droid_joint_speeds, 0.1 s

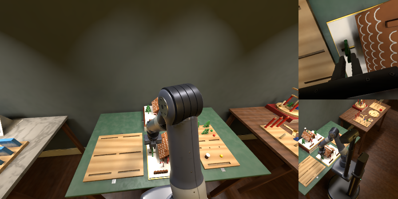R joints -13 34 111 0 35 14, 395 82 99, -1 0 -100, -2 -100 0, 16. Torso joints 581. Base. Camera 28 145 782, 81 -9 -59, -11 -99 0

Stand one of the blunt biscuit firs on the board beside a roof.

[0.17, -0.53, -0.16, -0.01, 0.68, 0.10, 0.81, 0.000, 0.000, 0.000, 0.00]
